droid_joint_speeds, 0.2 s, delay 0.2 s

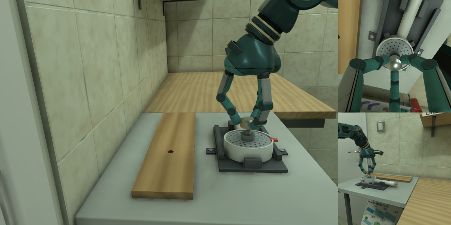R joints -11 -10 106 -6 -56 -171, 386 50 884, 1 0 -100, -100 -6 -1, 27, tips 0 -22 152, 18 11 152, -20 11 152. Torso joints 828. Base. Camera 358 556 1064, 34 -89 -31, -94 -35 -4

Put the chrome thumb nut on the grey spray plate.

[-0.01, 0.01, -0.11, -0.02, 0.10, 0.02, 0.92, 0.000, 0.000, 0.000, 0.000, 0.000, 0.000, 0.000, 0.000, 0.000, 0.000, 0.000, 0.000, 0.00]
